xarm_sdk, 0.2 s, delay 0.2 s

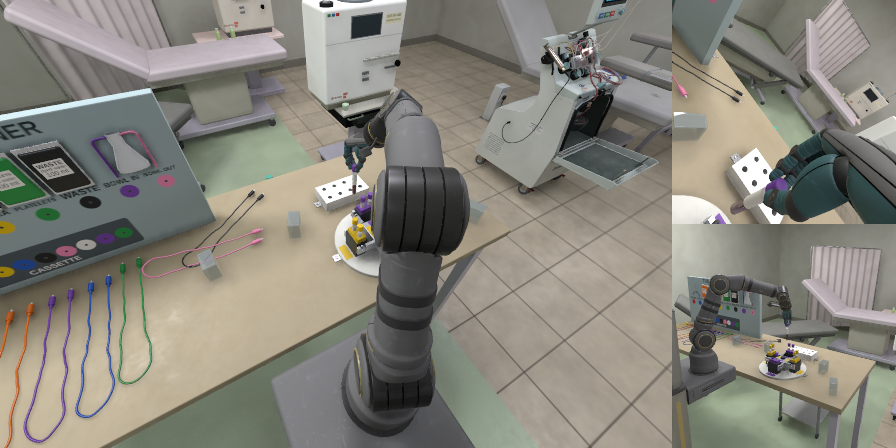R 498 -189 237, 1 0 -100, 98 18 1, 8, tips 12 29 104, 19 49 105, 3 51 105. Base. Camera 9 122 672, 58 -30 -75, -46 -89 0
arm.set_servo_cartesian([498.1, -188.5, 236.9, 179.6, 0.3, 100.5])
arm.set_gripper_position(88)
arm.move_thumb(12.4, 29.3, 104.2)
arm.move_index(18.5, 49.1, 105.3)
arm.move_middle(3.1, 51.4, 104.5)
base.move(0.0, 0.0, 0.0)

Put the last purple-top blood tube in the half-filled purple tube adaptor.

arm.set_servo_cartesian([367.8, -210.1, 211.8, 180.0, 0.0, 114.3])
arm.set_gripper_position(0)
arm.move_thumb(13.7, 39.5, 100.9)
arm.move_index(17.7, 42.0, 102.7)
arm.move_middle(3.3, 49.2, 103.5)
base.move(0.0, 0.2, 0.0)
